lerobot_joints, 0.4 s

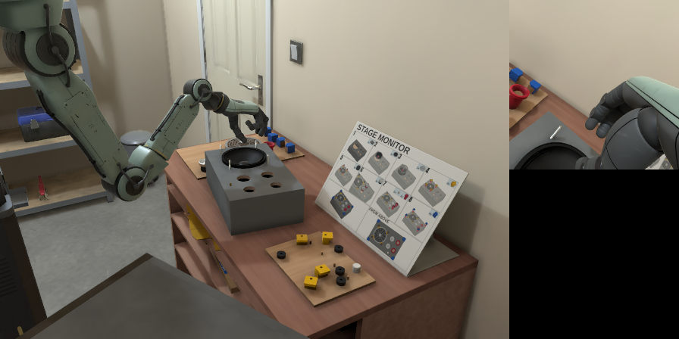R joints -14 15 115 -18 -78 17, 680 103 200, 29 -3 -96, 95 -12 29, 40, tips 20 27 149, 31 86 150, 8 86 150, -13 49 79. Torso joints 712. Base. Camera -65 -1046 747, 49 75 -45, 83 -56 -2
{"j1.pos": -14.3, "j2.pos": 15.1, "j3.pos": 114.7, "j4.pos": -17.6, "j5.pos": -78.4, "j6.pos": 16.8, "grip.pos": 35, "thumb_x.pos": 19.6, "thumb_y.pos": 26.5, "thumb_z.pos": 148.8, "index_x.pos": 30.8, "index_y.pos": 85.7, "index_z.pos": 149.8, "middle_x.pos": 7.7, "middle_y.pos": 85.8, "middle_z.pos": 149.9, "ring_x.pos": -13.4, "ring_y.pos": 48.7, "ring_z.pos": 79.2, "t1.pos": 712.1, "forward.pos": 0.0, "left.pos": 0.0, "turn_left.pos": 0.0}

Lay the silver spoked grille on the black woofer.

{"j1.pos": -16.2, "j2.pos": 20.3, "j3.pos": 113.1, "j4.pos": -16.7, "j5.pos": -83.3, "j6.pos": 15.3, "grip.pos": 42, "thumb_x.pos": 19.6, "thumb_y.pos": 21.5, "thumb_z.pos": 148.8, "index_x.pos": 30.8, "index_y.pos": 89.7, "index_z.pos": 149.8, "middle_x.pos": 7.7, "middle_y.pos": 89.8, "middle_z.pos": 149.9, "ring_x.pos": -13.9, "ring_y.pos": 48.7, "ring_z.pos": 78.5, "t1.pos": 712.1, "forward.pos": 3.5, "left.pos": 0.0, "turn_left.pos": 0.0}
